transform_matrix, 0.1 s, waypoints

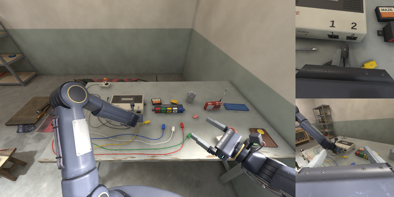R 364 -160 287, 64 77 -7, 77 -64 -1, 110. L 570 188 29, 65 11 -75, 18 -98 0, 19. Camera 55 14 701, 73 12 -67, 17 -99 0
right matrix: 0.057 0.770 0.636 0.364 0.046 -0.638 0.769 -0.160 0.997 -0.014 -0.072 0.287; gripper: 0.110
left matrix: 0.743 0.176 0.646 0.570 0.134 -0.984 0.114 0.188 0.656 0.002 -0.755 0.029; gripper: 0.019

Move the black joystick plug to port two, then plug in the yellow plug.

right matrix: 0.056 0.770 0.636 0.365 0.046 -0.638 0.769 -0.160 0.997 -0.013 -0.071 0.287
left matrix: 0.744 0.168 0.647 0.584 0.128 -0.986 0.108 0.172 0.656 0.002 -0.755 0.029; gripper: 0.000
